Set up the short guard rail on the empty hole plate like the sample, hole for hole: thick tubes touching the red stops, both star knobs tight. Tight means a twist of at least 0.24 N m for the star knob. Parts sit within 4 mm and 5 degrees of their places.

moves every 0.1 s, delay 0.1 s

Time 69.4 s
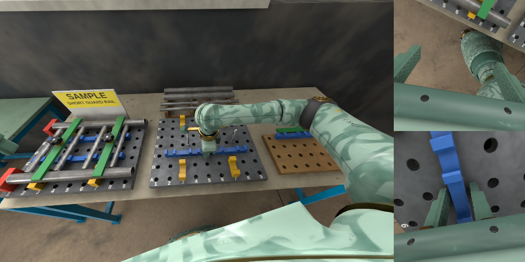C551 R514623318501600501493500600032e585560313 L404550275500600499596501526110e373503210 E485551

R508457501
R517451503
R534456507
R549468510
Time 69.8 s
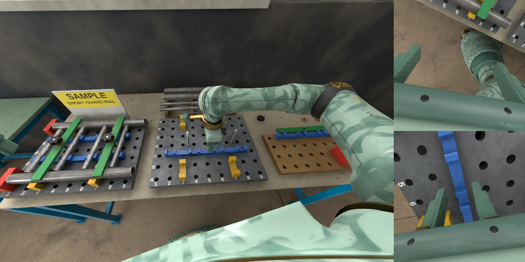C551 R517606319501600501494499600038e589549315 L404550275500600499596500526110e373503210 E485551

R557482512
R561493513
R563501513
R563505513
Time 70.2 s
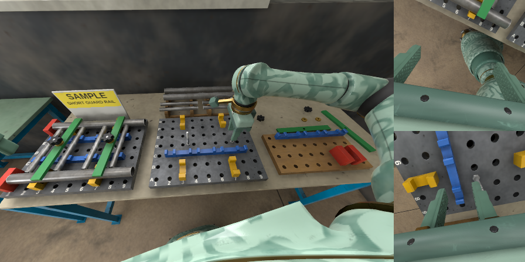C551 R540597324500600501494500600038e610543304 L404550275500600499596500526110e373503210 E485551

R562507513
R563507513
R561506512
R562506512
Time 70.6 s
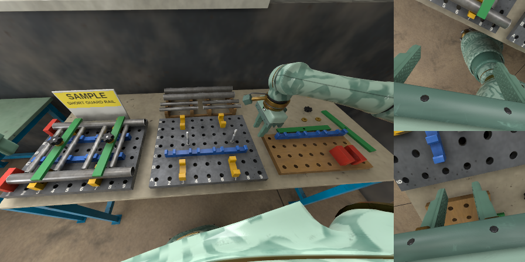C551 R567600330500600500493500600038e626541287 L404550275500600499596500526110e373503210 E485551

R561507513
R562507513
R561506513
R561506513
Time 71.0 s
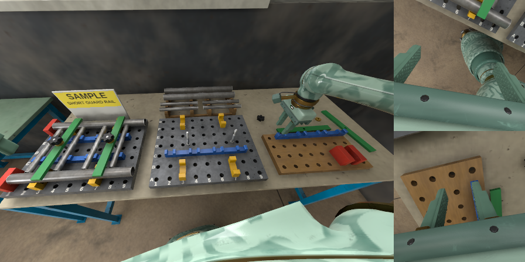C551 R594603335500600500494500600038e633539275 L404550275500600499596500526110e373503210 E485551

R560506513
R561507513
R559507512501500500500
R555508512
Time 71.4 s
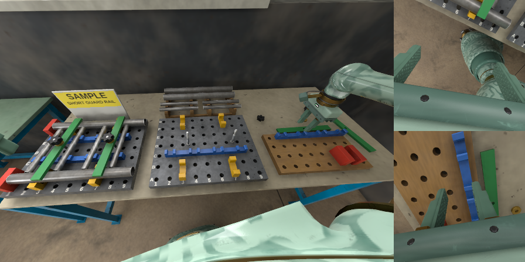C551 R621606341500600499494501600038e634538271 L404550275500600499596500526110e373503210 E485551

R545512510
R533517507
R518518505
R506517502
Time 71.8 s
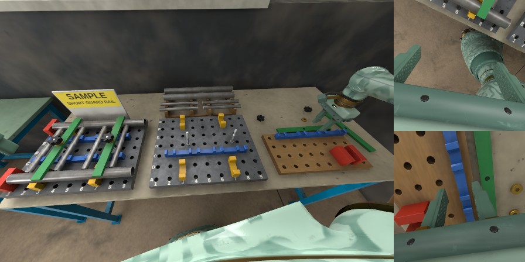C551 R642611345499600500494500600038e633540275 L404550275500600499596501526110e373503210 E485551

R500510501
R499503500
hold
hold
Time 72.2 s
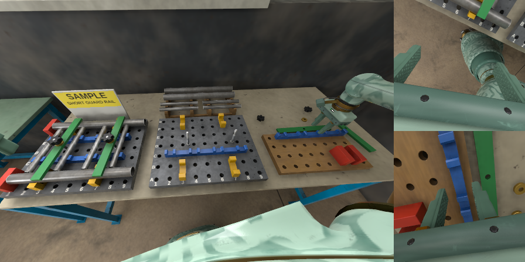C551 R643616346500600500493500600038e632542277 L404550275500600499596501526110e373503210 E485551

R500500500
hold
R500501500
R499509499
R498518498
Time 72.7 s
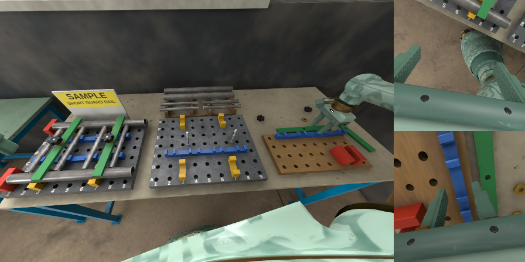C551 R643617346500600500494500600038e632542277 L404550275500600499596501526110e373503210 E485551

R499521499
R500520499
R500518499
R500514499
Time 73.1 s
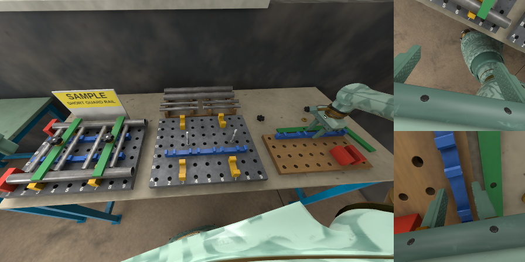C551 R643626345500600500494500600038e631545278 L404550275500600499596501526110e373503210 E485551

R499508500
hold
hold
R500499500500500500462
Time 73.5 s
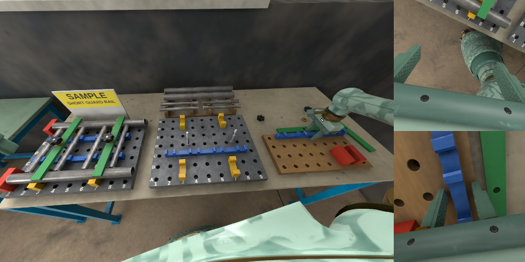C551 R643629345500600500493500600038e630546279 L404550275500600499596501526110e373503210 E485551

hold
R500499500
hold
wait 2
R500490499
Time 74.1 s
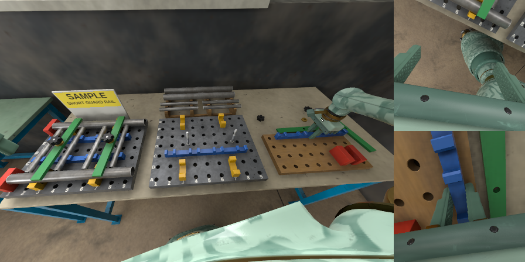C551 R643629345500600500493500600020e630546279 L404550275500600499596501526110e373503210 E485551

R499479499
R493470499
R482467499
R463474500
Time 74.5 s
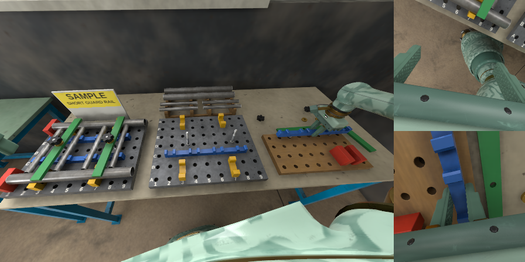C551 R642622345500600500494500600020e631543277 L404550275499600499596501526110e373503210 E485551

R448485499
R440493499
R438495499e496500509
R438495498e494501512
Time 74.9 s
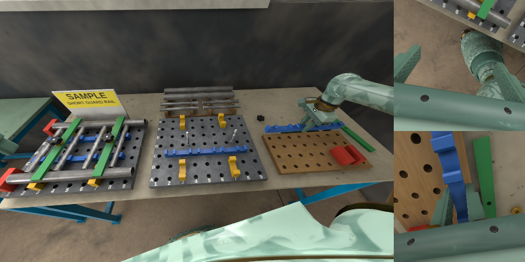C551 R622615345501600500494500600020e632541275 L404550275499600499596501526110e373503210 E485551

R437495498e491503517
R437496498
R437495499
R438495499
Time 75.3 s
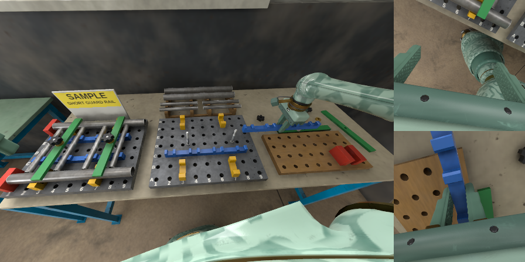C551 R595614344501600500494500600020e629543282 L404550275499600499596501526110e373503210 E485551

R438495499
R438495498500499501500
R438496498
R439495498
